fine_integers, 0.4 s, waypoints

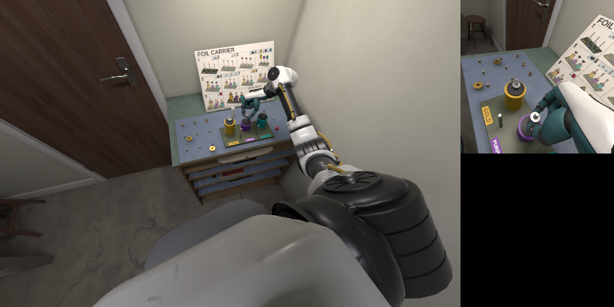R 516 -339 122, -19 31 -93, 87 50 -1, 7, tips 16 31 124, 15 61 126, 7 45 62, -10 42 56, -22 42 51. Base. Camera 59 -34 672, 47 -22 -86, -42 -91 0
51579,-33883,12222,-14114,-24261,-2449,723,1560,3096,12447,1546,6136,12574,684,4502,6239,-992,4217,5610,-2198,4201,5106,0,0,0

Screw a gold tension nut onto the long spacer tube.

51133,-31488,17400,-13016,-25526,-1879,2675,1542,1857,12444,1555,7645,12557,583,4499,6972,-988,4089,6247,-2204,4081,5425,2,1,1
